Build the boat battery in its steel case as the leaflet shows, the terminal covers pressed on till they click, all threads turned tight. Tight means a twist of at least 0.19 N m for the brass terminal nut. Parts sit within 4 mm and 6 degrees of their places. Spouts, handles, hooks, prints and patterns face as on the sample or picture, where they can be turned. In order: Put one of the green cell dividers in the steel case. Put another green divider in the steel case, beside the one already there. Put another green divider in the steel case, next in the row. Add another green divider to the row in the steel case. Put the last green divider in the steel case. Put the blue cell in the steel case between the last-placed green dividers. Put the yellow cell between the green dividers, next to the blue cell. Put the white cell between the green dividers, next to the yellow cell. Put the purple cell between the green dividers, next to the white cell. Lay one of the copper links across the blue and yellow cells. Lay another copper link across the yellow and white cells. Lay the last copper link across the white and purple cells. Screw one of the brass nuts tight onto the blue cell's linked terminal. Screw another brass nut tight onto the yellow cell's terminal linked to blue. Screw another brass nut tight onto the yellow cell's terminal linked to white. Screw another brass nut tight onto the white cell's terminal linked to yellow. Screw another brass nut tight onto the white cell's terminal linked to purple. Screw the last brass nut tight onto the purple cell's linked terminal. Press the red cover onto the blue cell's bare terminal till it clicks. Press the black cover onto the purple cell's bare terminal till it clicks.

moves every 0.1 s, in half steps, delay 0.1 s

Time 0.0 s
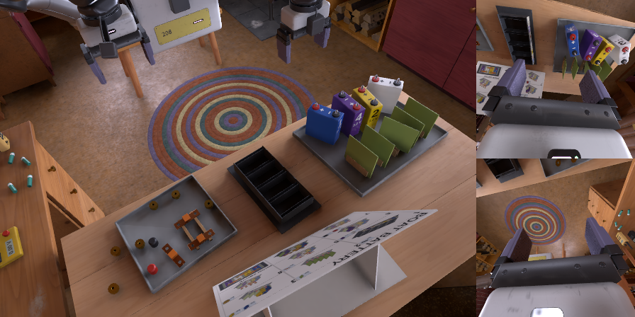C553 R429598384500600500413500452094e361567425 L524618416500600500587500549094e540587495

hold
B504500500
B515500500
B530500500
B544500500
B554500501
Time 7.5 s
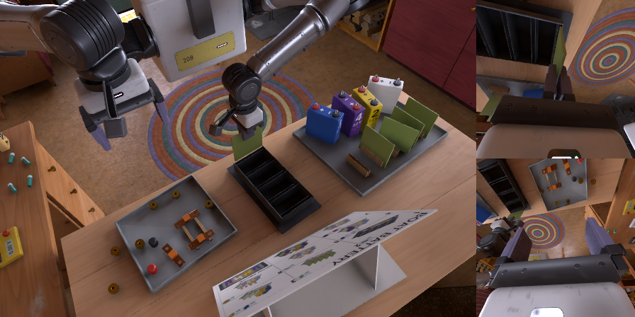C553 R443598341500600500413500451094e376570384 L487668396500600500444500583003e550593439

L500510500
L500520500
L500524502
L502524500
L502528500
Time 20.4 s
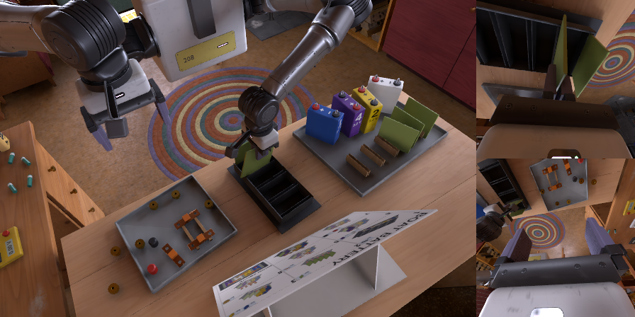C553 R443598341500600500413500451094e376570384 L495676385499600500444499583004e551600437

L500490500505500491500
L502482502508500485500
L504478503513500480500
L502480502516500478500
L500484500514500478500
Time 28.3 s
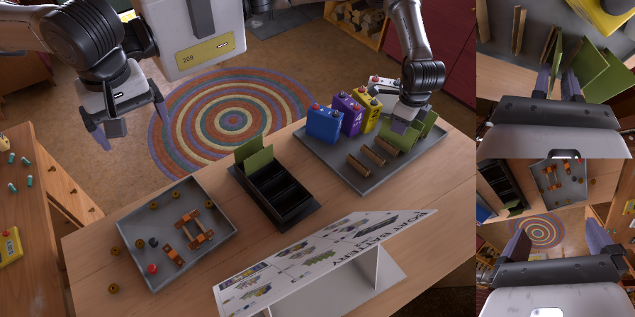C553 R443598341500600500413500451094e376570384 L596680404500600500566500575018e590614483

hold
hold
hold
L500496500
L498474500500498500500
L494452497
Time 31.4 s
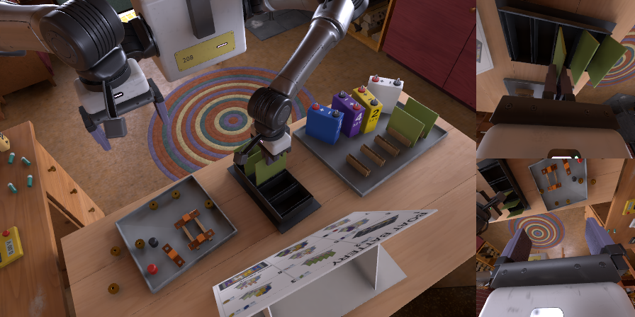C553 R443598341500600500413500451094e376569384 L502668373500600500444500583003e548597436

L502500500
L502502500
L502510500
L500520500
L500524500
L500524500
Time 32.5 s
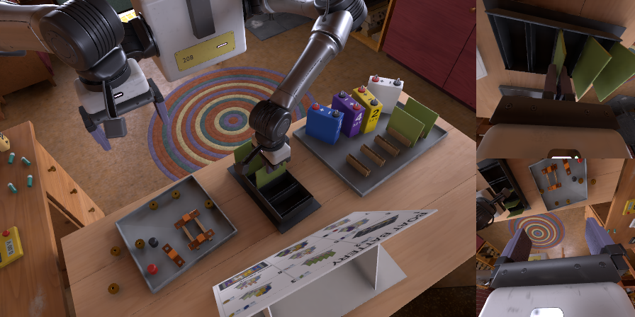C553 R443598341500600500413500451094e376569384 L502678373500600500444500583003e548602434

hold
L500500500
hold
L500500500500500500521
hold
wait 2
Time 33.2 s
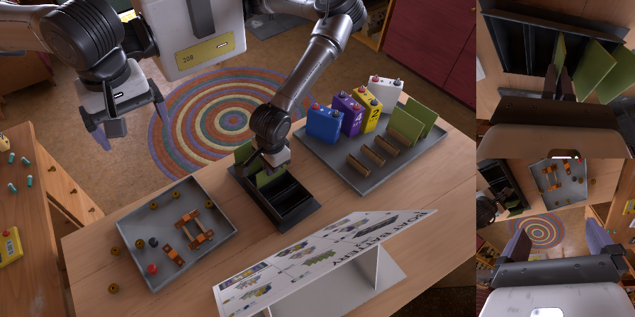C553 R443598341500600500413500451094e376569384 L502680373500600500444500583009e548603434

hold
hold
hold
hold
L502474500500498500500
L508450503500496500500
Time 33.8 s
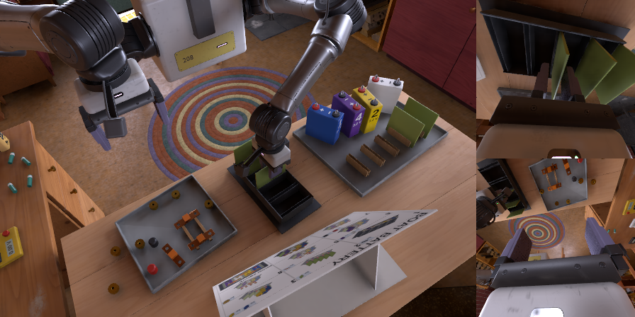C553 R443598341500600500413500451094e376569384 L502680373500600500444500583024e548603434

L529446510500488500500
L554462520500476500500
L580480531500464500500e548472546
L597494537500456500500
L605498540500454500500
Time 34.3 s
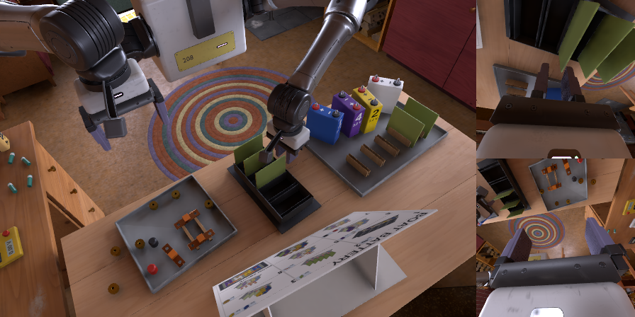C553 R443598341500600500413500451094e376570384 L515669378500600500428500569024e555596442

L607500541500454500500
L607502541500452500500
L607502541502452500500e547492560
L605500540502454500500e549506562
L605500538500454498500e553520565
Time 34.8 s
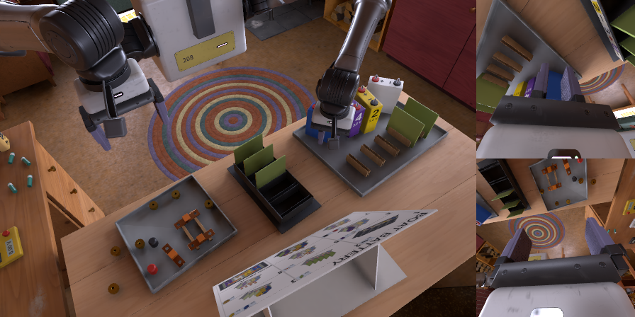C553 R443598341500600500413500451094e376570384 L544669389499600500405499532024e571594458

L607502541500452498500e549524564
L607500541500452500500e547528566
L607500541500454500500e541530563
L607502541500454500500e530518555
L605502538500452500500e526520553
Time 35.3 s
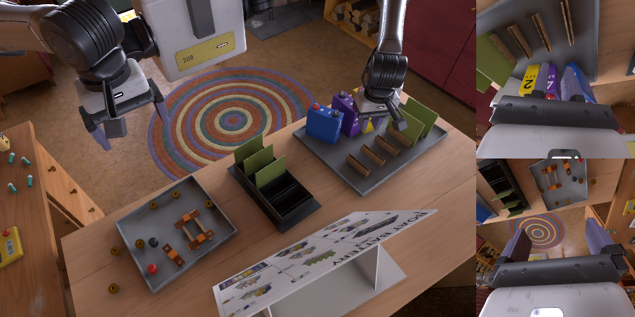C553 R443598341500600500413500451094e376570384 L576670401499600500401499484024e585601479

L603500538500452498500e525526550
L599502538500456498500e520524543
L590502534500462500500
L569500527500470500500
L546500517500478498500
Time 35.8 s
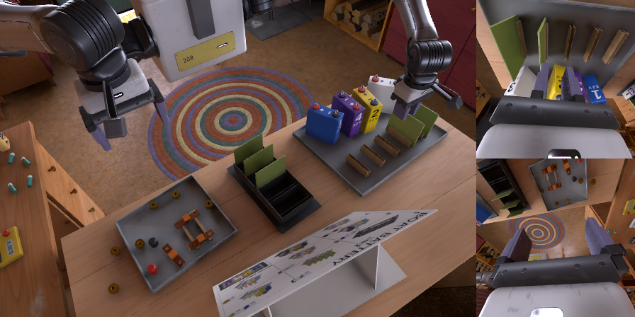C553 R443598341500600500413500451094e376570384 L599670410499600500413499450024e590606488

L523502508
hold
L500500500500500500500
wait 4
L498500500
hold
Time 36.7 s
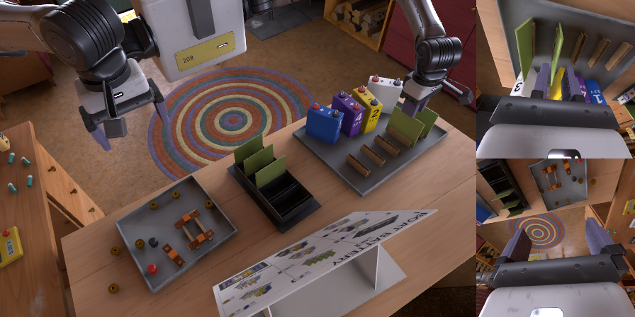C553 R443598341500600500413500451094e376570384 L603670411500600500417500444024e590606490

hold
hold
L500514500
L500530500
L500538502
L500536500
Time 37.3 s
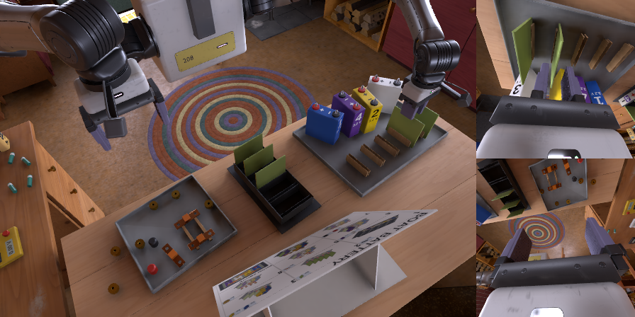C553 R443598341500600500413500451094e376570384 L603673411500600500417500444024e591608490

L500532500
L500524500
L500512500
hold
hold
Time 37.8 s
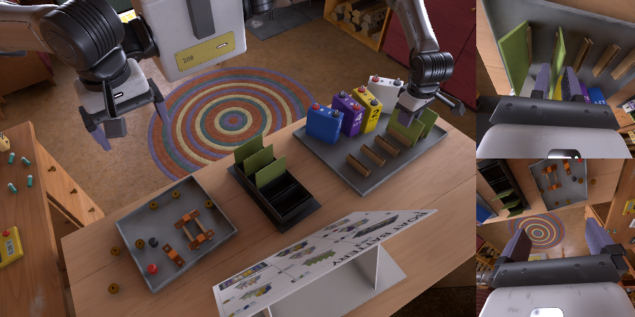C553 R443598341500600500413500451094e376570384 L603680411500600500417500444024e591611489

L500500500500500500476
hold
hold
hold
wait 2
L500494500
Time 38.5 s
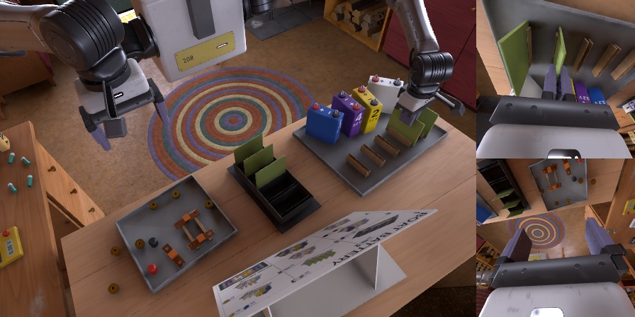C553 R443598341500600500413500451094e376570384 L603680411500600500417500444004e591611489

L498472500
L495450495500504500500
L478444486500512500500
L453454475500522502500e490472484
L429474463500534500500e485474465
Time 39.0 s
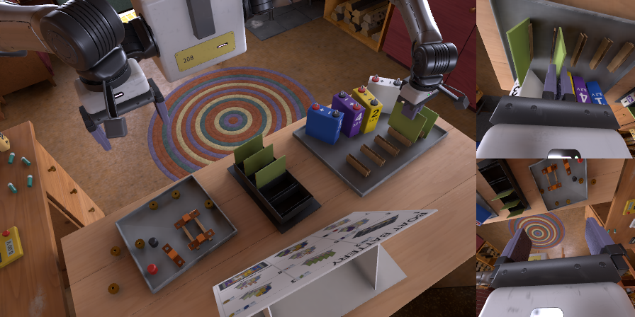C553 R443598341500600500413500451094e376570384 L601672410500600500415500447003e590608489

L410488452500542500500
L401494446500546500500
L399494446500548502500
L401496448500548502500
L401496448500548500500
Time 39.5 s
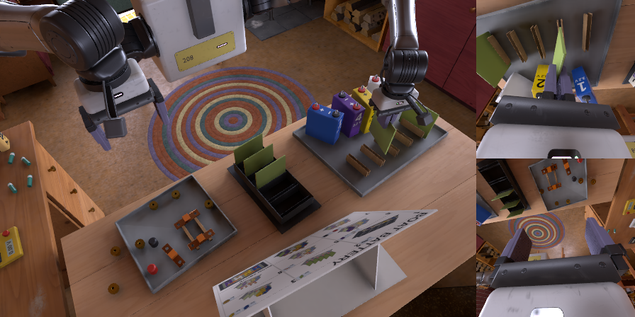C553 R443598341500600500413500451094e376570384 L578668398500600500401500483003e585603477

L401494446500548500500e464492434
L401496446500548500500e459492435
L403496449500548500500e456496432
L401496448500546500500
L401494446500546502500
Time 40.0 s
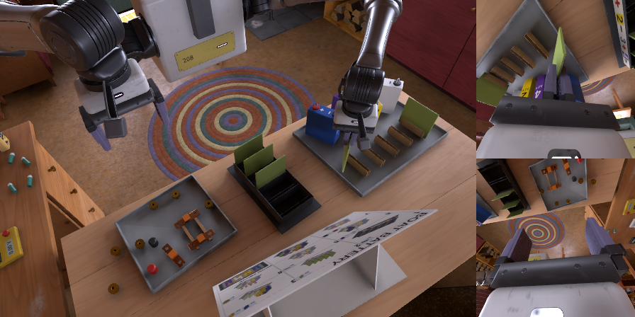C553 R443598341500600500413500451094e376570384 L551667384500600500404500528003e575602460

L401496446500548502500
L401498448498548500500
L403498449498546500500
L408502452500544500500
L418502455500540500500e435510450
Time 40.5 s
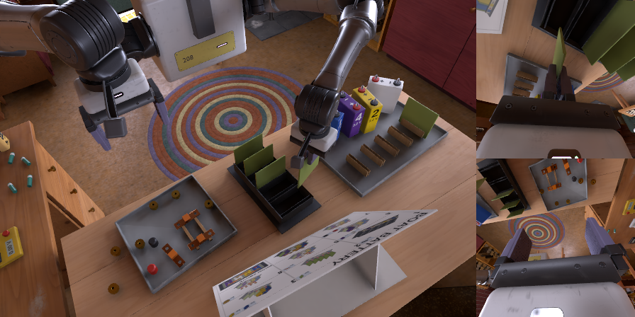C553 R443598341500600500413500451094e376569384 L524666370500600500425500566003e560605442

L436508466500530500500e447506464
L459510479500520500500e467512477
L481508489e485510490
Le496504497
hold
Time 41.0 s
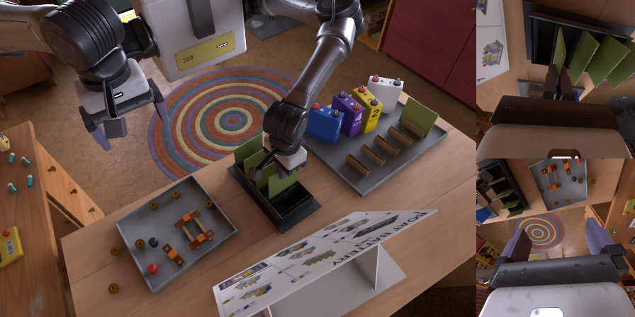C553 R443598341500600500413500451094e376570384 L509668362500600500444500583003e548608433

hold
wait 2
L500510500
L498520502500502500500
L498524502
L500524500
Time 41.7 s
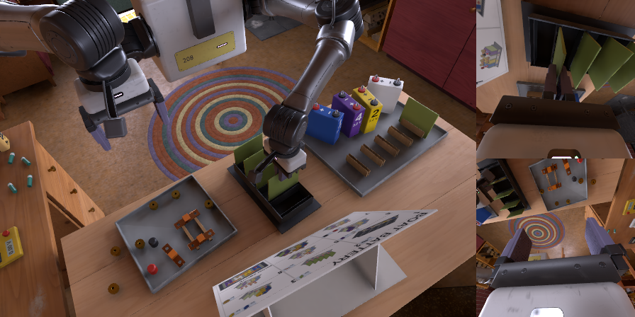C553 R443598341500600500413500451094e376570384 L509671362500600500444500583003e548609433

L500528498
L500532500
L500532500
L500526500
L500514500
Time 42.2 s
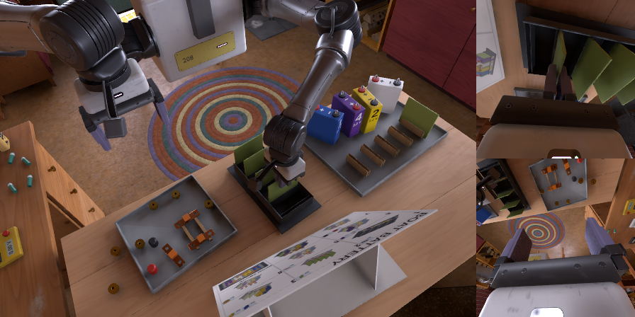C553 R443598341500600500413500451094e376570384 L509679362500600500444500583003e548613432

hold
hold
L500500500500500500521
hold
hold
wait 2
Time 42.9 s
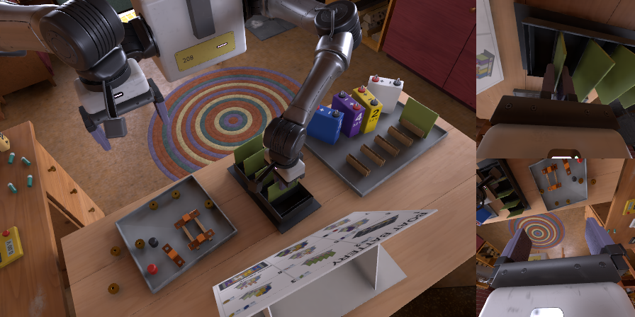C553 R443598341500600500413500451094e376570384 L509680362500600500444500583013e548614432

hold
hold
hold
L504474501500498500500
L508450503500496500500
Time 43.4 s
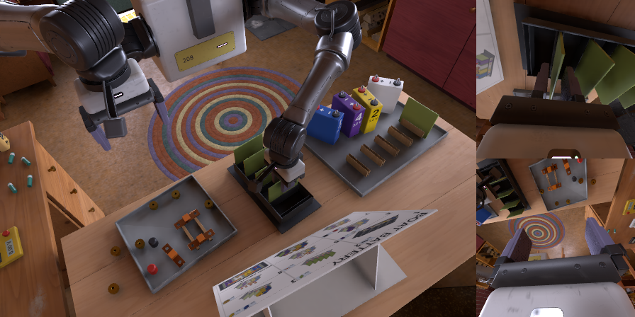C553 R443598341500600500413500451094e376570384 L509678362500600500444500583024e548613432

L526446514500490500500
L545462525500482500500
L569480537500470500500e554474545
L584492545500464500500e563478554
L591498550500462500500e564482558
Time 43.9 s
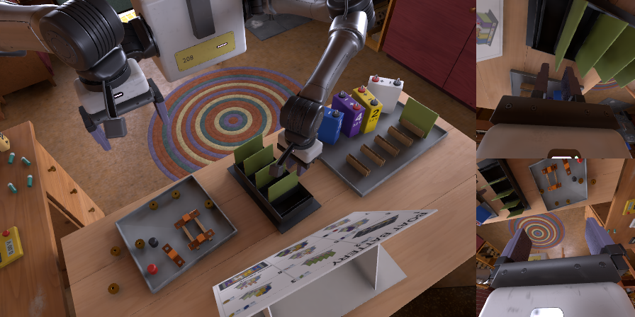C553 R443598341500600500413500451094e376570384 L521669368500600500430500572024e556607438

L589500550500462500500
L589502550500462500500
L592500548500462500500
L592500548502462500500
L589500550502462500500
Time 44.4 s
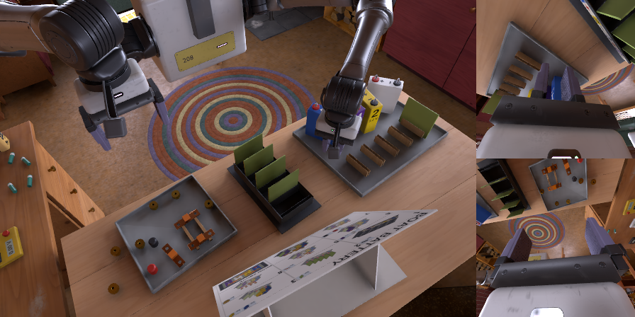C553 R443598341500600500413500451094e376570384 L546669382500600499410500543024e572604455

L589502550500460500500
L591502550500460500500e537496564
L592500548500462500500e531494561
L590498548500462500500
L589500550502462500500
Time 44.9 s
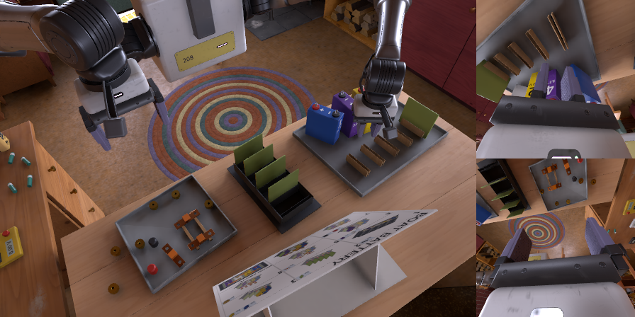C553 R443598341500600500413500451094e376570384 L570669395500600499400500508024e583604472

L591502550502462500500
L592500548500462498500
L592500548500462498500
L589500550500462500500
L589502550500462500500e512504542
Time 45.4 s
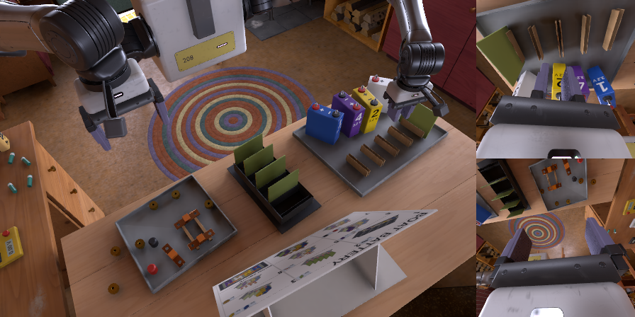C553 R443598341500600500413500451094e376570384 L597670410500600500405500469024e590607489

L584502545500464498500
L575500540500468498500
L558502531500476500500
L539502522500484500500
L519502511500492500500
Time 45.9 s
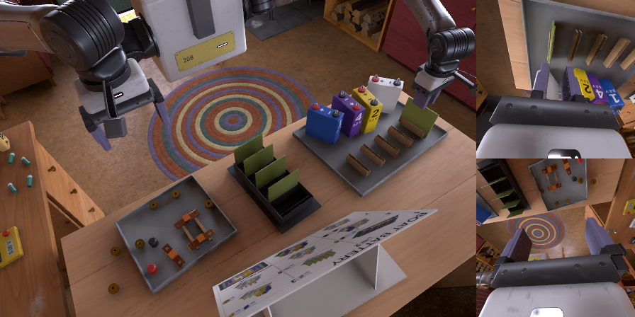C553 R443598341500600500413500451094e376570384 L615670419500600500416500445024e592608496

L506500503
hold
hold
L500514500
L500530500
L500538502
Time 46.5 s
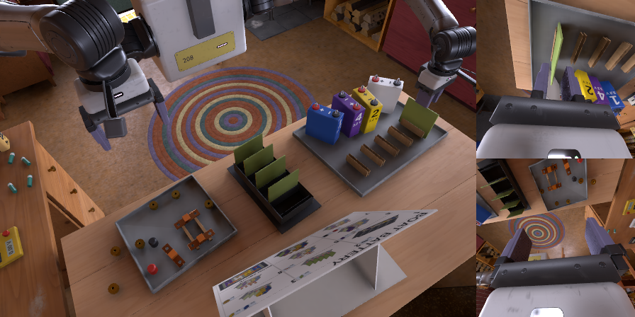C553 R443598341500600500413500451094e376570384 L616671420500600500417500444024e592609497

L500538500
L500532500
L500522500
L500512500
hold
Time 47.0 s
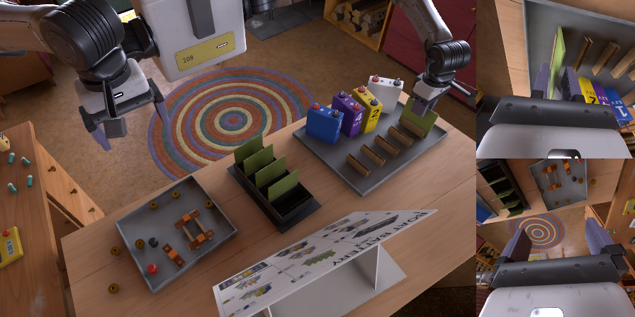C553 R443598341500600500413500451094e376570384 L615680420500600500417500445024e593613496

hold
hold
L500500500500500500476
hold
hold
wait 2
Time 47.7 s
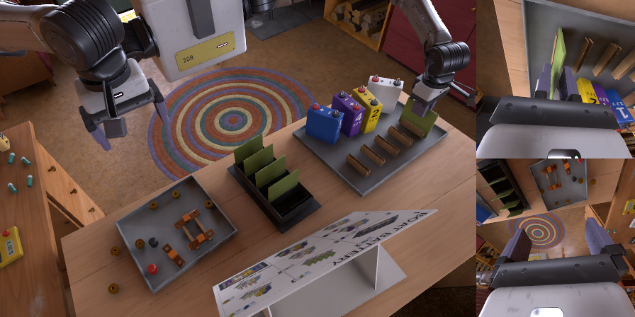C553 R443598341500600500413500451094e376570384 L615680420500600500417500445013e593613495

hold
hold
hold
L500484500
L498458498
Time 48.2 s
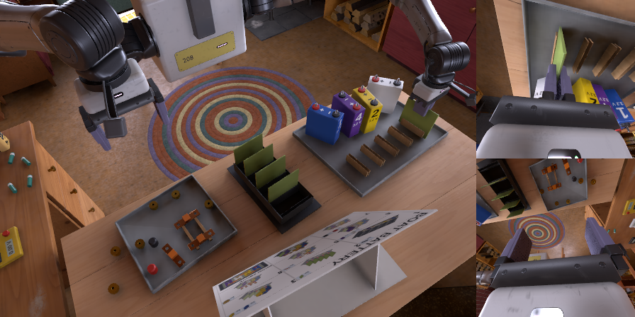C553 R443598341500600500413500451094e376570384 L615680420500600500417500445003e593613495

L487444490500506500500e494470497
L469450477500514500500
L447466464500524500500
L429482451500532500500
L420492443500536500500
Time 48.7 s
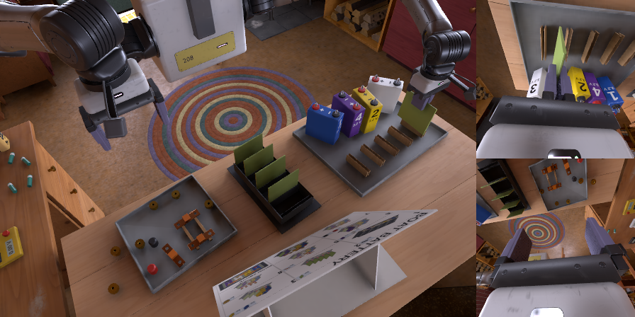C553 R443598341500600500413500451094e376570384 L607669414500600500410500456003e591607494

L416496441500538500500
L416498441500538502500
L416496441500538502500e477488440
L416496441500538500500
L416496439500540500500
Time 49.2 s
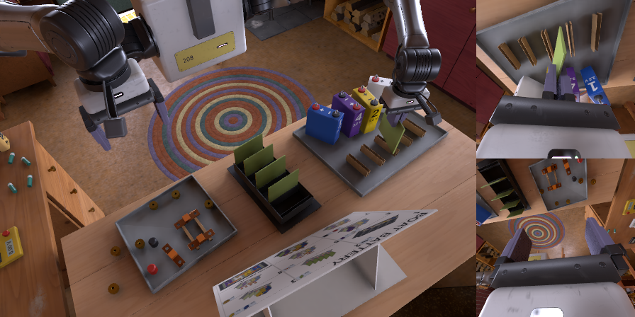C553 R443598341500600500413500451094e376570384 L585668398500600500401500490003e587605480

L416498441500540500500
L416496441500538500500
L416494441500538500500
L416496441500538500500
L414498440500538502500e453500436
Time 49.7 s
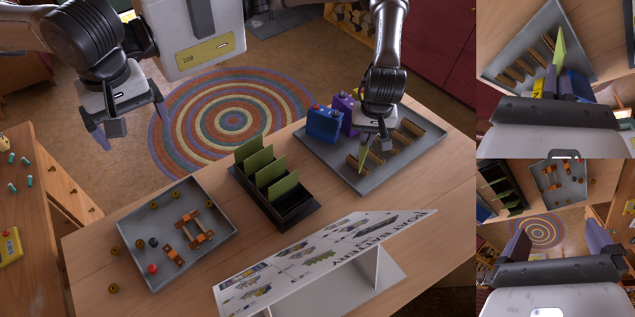C553 R443598341500600500413500451094e376570384 L562667382500600500403500526003e578605463

L416498441498538502500
L416496441498538500500
L416496441500538500500
L416496441500540500500
L416498441498540500500
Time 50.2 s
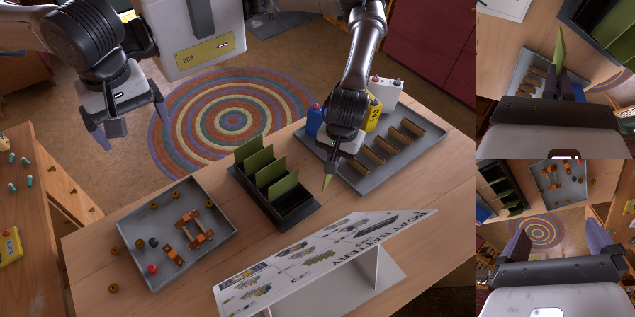C553 R443598341500600500413500451094e376570384 L539666366500600500419499558003e564606445

L420502443498536500500
L425502446500534500500
L438506456500528500500
L454508469500520500500
L474510482500512500500
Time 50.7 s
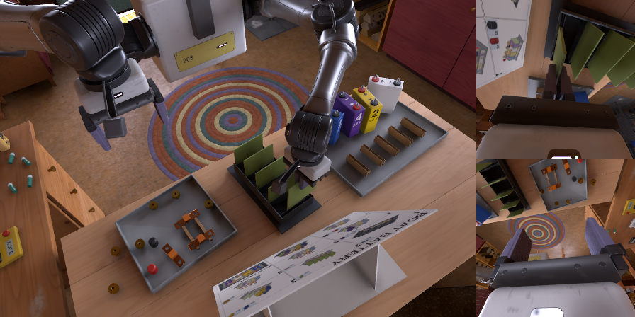C553 R443598341500600500413500451094e376570384 L519667353500600500440500580003e545611431

L489504492498506500500
L498500498
hold
hold
L500510500
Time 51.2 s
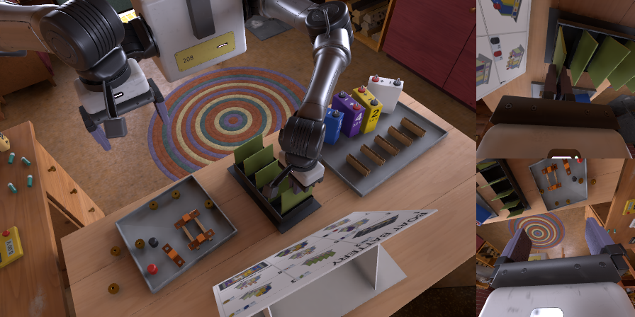C553 R443598341500600500413500451094e376570384 L517668351500600499444500583003e542613429

L500520500
L500524502
L500524502
L502528500
L500532498
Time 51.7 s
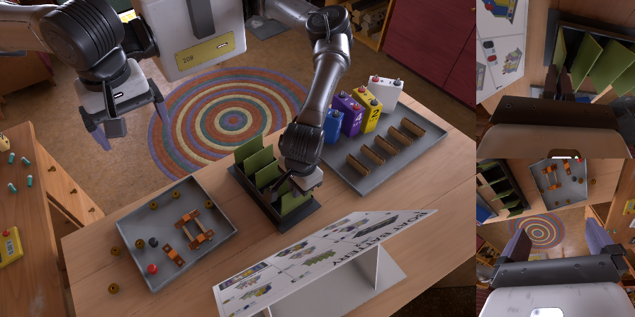C553 R443598341500600500413500451094e376570384 L517673351500600500444500583003e542615428

L500532500
L500528500
L500516500e498502500
hold
hold
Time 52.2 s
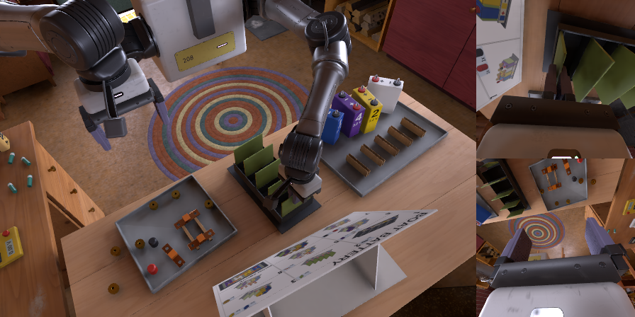C553 R443598341500600500413500451094e376570384 L517680351500600500444500583003e542619428

hold
L502500500500500500540
L502500500502500500540
L500500500502500500540
L498500500500500500540
L500500500498500500536
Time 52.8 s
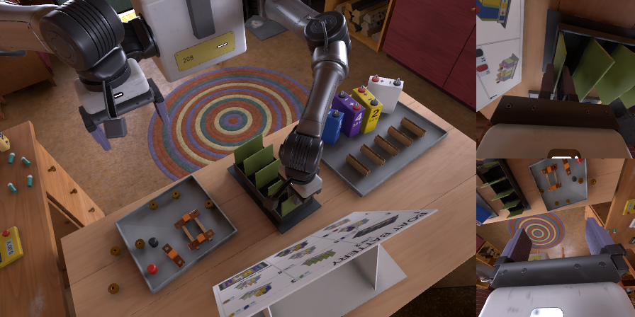C553 R443598341500600500413500451094e376570384 L517680351500600500444500583015e541618428

hold
hold
hold
hold
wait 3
L503476509502494500500
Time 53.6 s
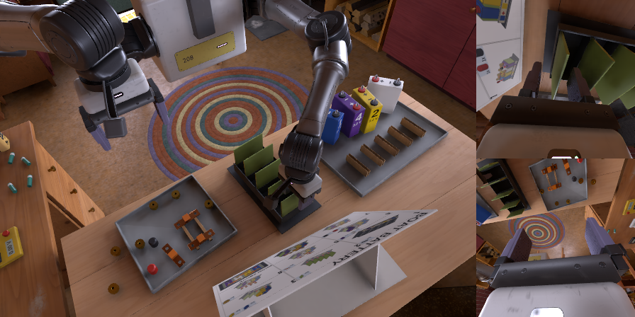C553 R443598341500600500413500451094e376570384 L517680351500600499444500583046e542618428

L507452517502486500500
L517446535500470500500
L522456554500456500500
L529470573500442500500
L534482584500430500500
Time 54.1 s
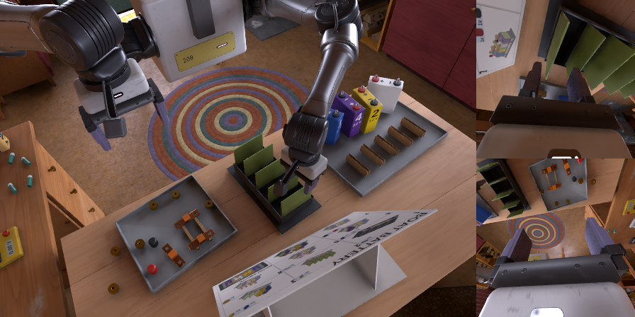C553 R443598341500600500413500451094e376570384 L520670358500600500428500569046e550610433

L537488591502426500500e567456567
L536490593502426500500e560456570
L537490591500426500500e556460571
L537492591500426500500e551464575
L537492591502426502500e547468576
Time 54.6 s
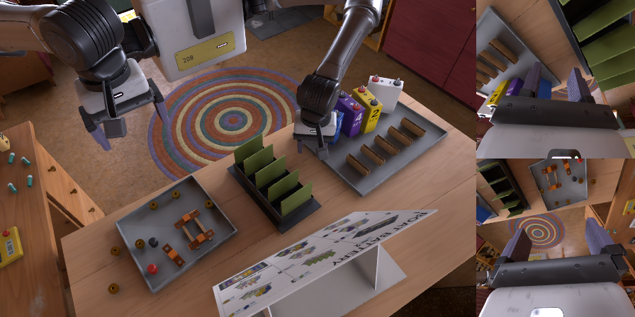C553 R443598341500600500413500451094e376570384 L530666382500600499401500510046e567598451

L537492591502426502500e542470579
L537490591502426500500
L537492591502426500500
L534498584500432500500
L531504574502440500500e530500567
